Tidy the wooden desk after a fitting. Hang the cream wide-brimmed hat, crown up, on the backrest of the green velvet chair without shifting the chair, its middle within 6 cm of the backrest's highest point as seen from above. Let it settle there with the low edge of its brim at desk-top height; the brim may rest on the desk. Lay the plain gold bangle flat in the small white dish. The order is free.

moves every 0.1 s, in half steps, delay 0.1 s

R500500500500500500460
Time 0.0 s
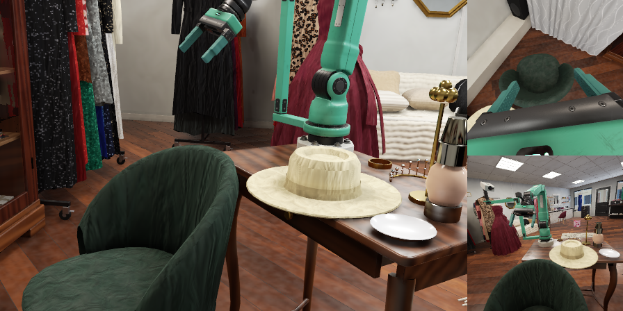C516 R475523558437572471445486582110

R504506495503496497460
R507514486508490494460
R516526474516482491460
R522536461522472486481
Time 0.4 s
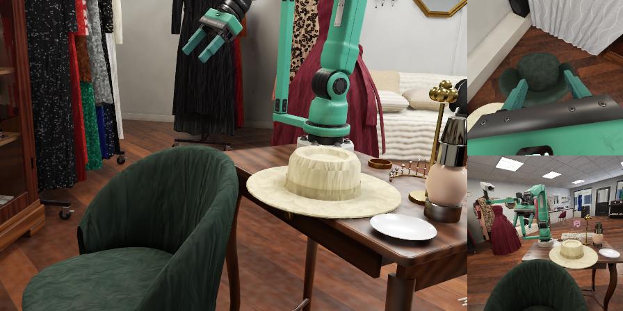C516 R476524557439574471443485581070

R527544452527466482500
R531548447528462480500
R534552446530460481500
R533552448528460480500
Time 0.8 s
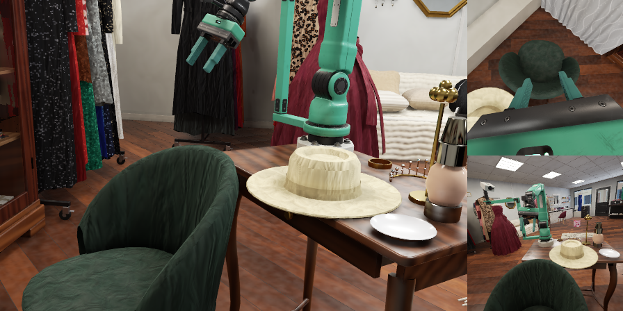C516 R480530551451583472428480567055

R532552450528460480500
R532550450528460480500
R532548452529458478500
R532546452529458478500
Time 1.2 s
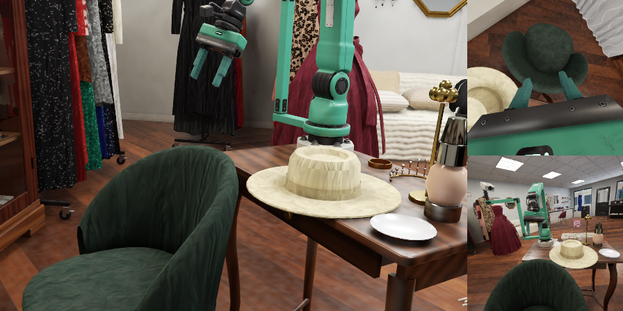C516 R485538543466591477414480547055

R531546454529458478500
R530546457526458479500
R529544459526458479500
R528542461524460479500
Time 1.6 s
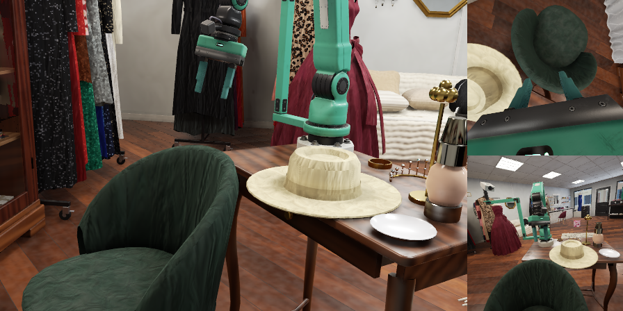C516 R489545536481597485404485523055

R528540463525460477500
R528538463525460477500
R524538466526458475500
R524536466524458474500
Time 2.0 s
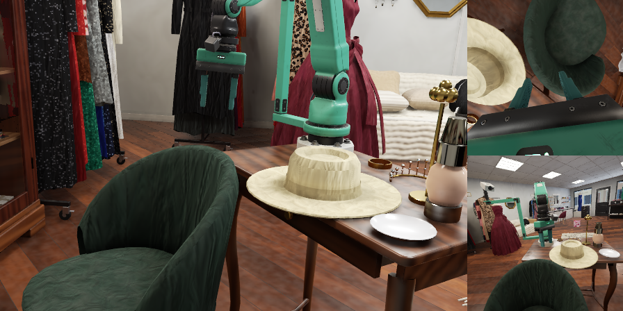C516 R493551531496600496400496501055

R524536468524458474500
R525536471522458474500
R525536471522460474500
R524536472523460472500
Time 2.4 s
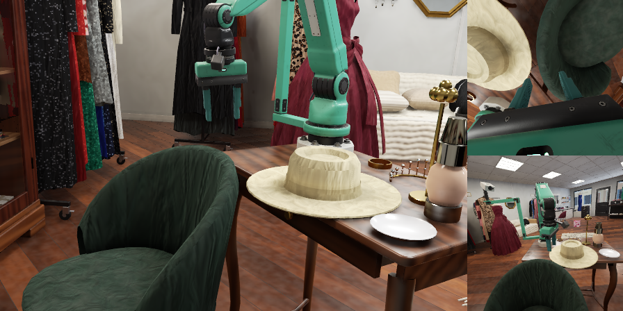C516 R497557526509599509403511478055

R524536472521460471500
R524538472521460471500
R525540471519460469500
R525542471519460469500
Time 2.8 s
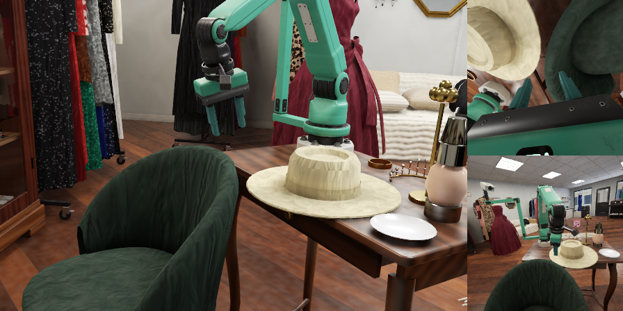C516 R501563521520595523413528461055

R528544469519462469500
R530546470518462468500
R532550469518462468500
R534554469518462466500
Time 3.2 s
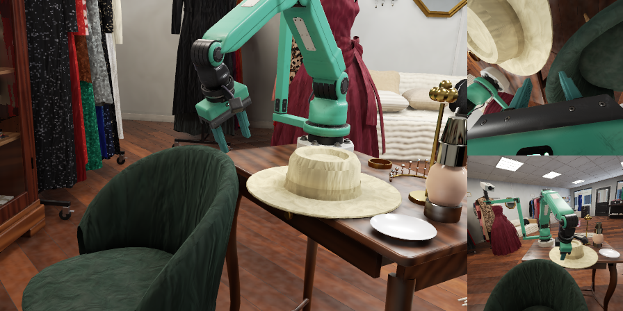C516 R505569516529588538429547448055

R536558468518462466500
R538566469518464466500
R538568471515468469500
R534568480513474475500
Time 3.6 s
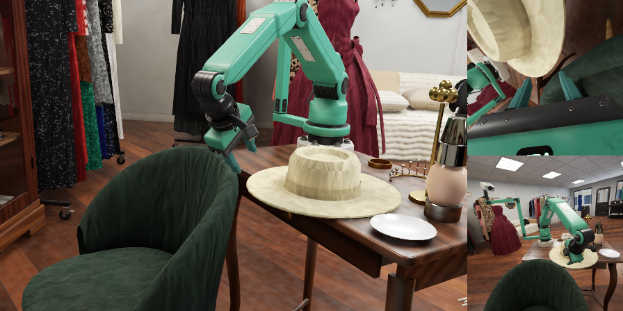C516 R511578511535577553450563441055

R525554488508482482500
R515536495506490489500
hold
hold
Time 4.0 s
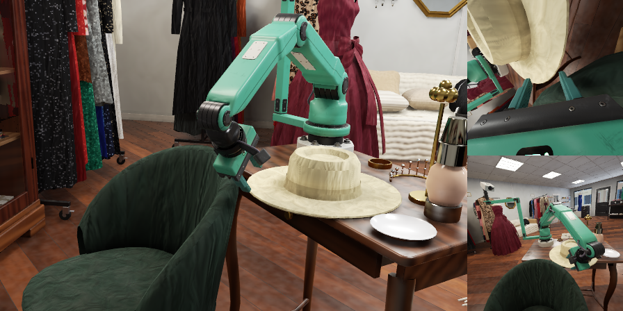C516 R515586509537571560463571440055

hold
hold
R504520506500500500496
R509540512
R516558522
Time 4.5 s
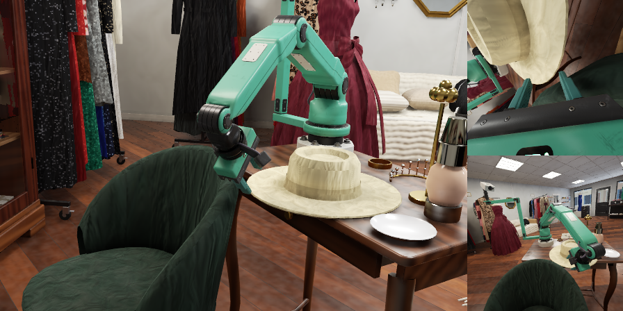C516 R515587509537571560463571440055

R520560528
R520552533
R519540530
R514524522
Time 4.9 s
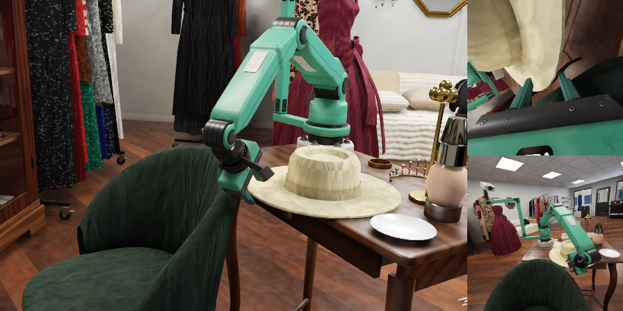C516 R518596513537570561463571440051

hold
hold
hold
hold
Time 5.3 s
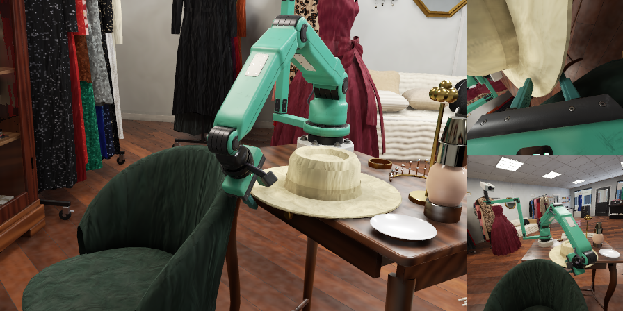C516 R520599516537571561463571440051

R500488500500500500460
R500474500500500500460
R500450500500500500460
R500428500500500500460
R504404506500500500470
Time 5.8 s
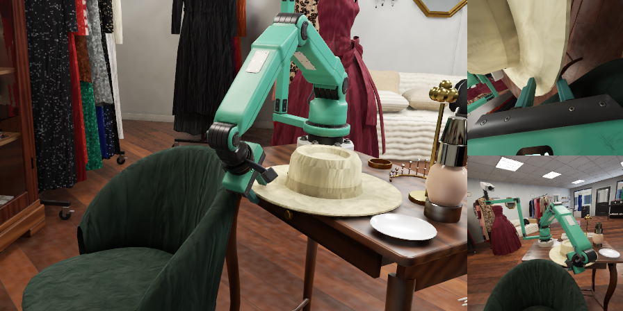C516 R520596516537571561463571440030

R507390511
R512380519
R516376527495500502500
R522376535
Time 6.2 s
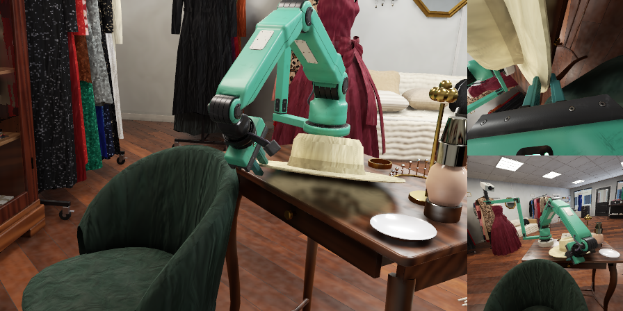C516 R521580517538569562464572441018

R525378543
R531382551
R533386556
R533390556
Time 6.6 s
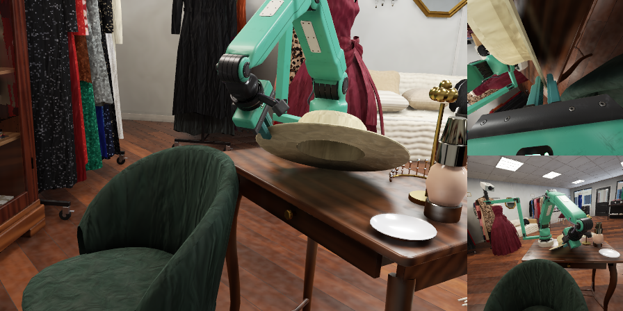C516 R524561523537569562464572441009

R528396552
R519408536
R509422518
R502446505
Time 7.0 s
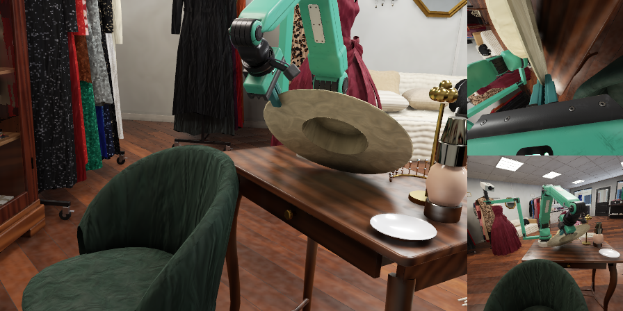C516 R529545531537570561464571440003

hold
hold
hold
hold
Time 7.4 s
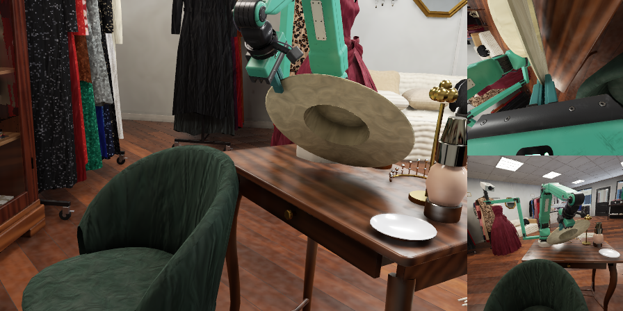C516 R530538532536571560463570439003

hold
hold
R497500501501500496500
R497500503
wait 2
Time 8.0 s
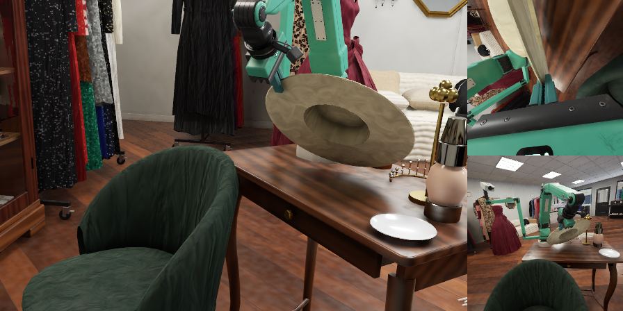C516 R530538532536571561463571440003

hold
hold
R504500514495496496500
R514504528492490493500
R529504540485484488500
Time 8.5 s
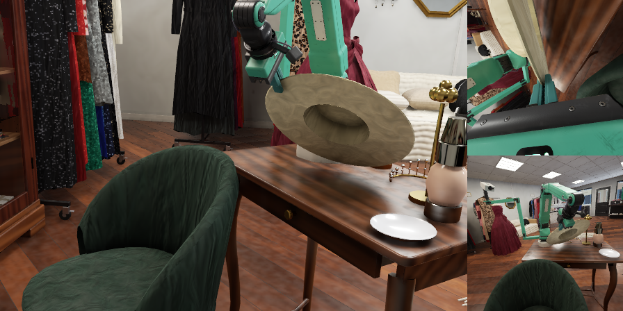C516 R530538532537571560464571439003

R542504544483476488500
R558496535480470491500
R573488521481464493500
R586478502484460497500
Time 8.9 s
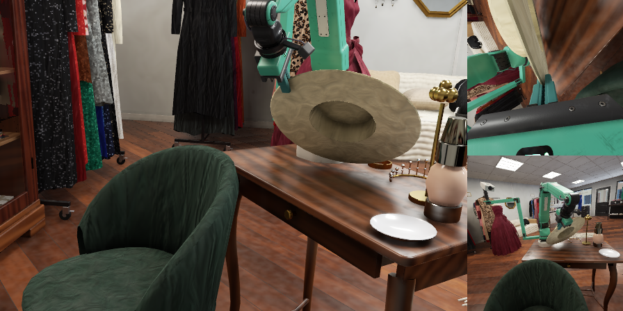C516 R535539538533574558474567430003

R596472487489460500500
R602470476493460502500
R607470474495460502500
R610472477497458501500
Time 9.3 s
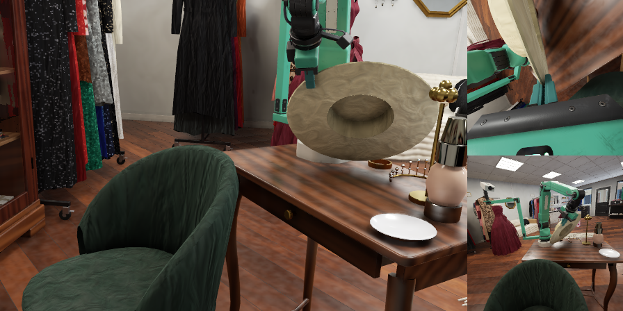C516 R550535537520579558490561421003

R612476484499458502500
R612482495502458501500
R609490504502458501500
R601500514502460501500
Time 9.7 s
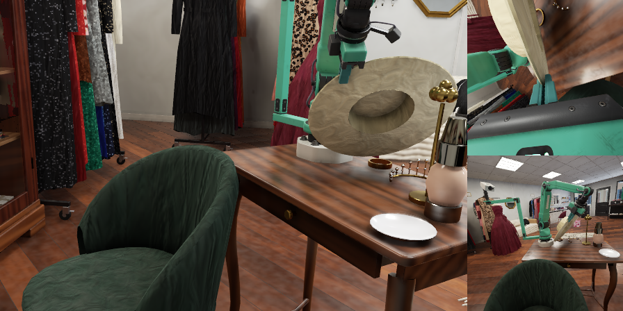C516 R568532534504580560507560420003

R588508522503464499500
R567512526503472499500
R547514523503480499500
R526510516
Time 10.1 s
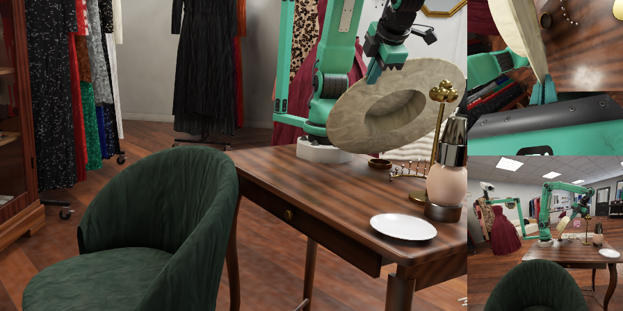C516 R583532537491579560523560424003

hold
R504502501503498499500
R500500500503500499500
hold
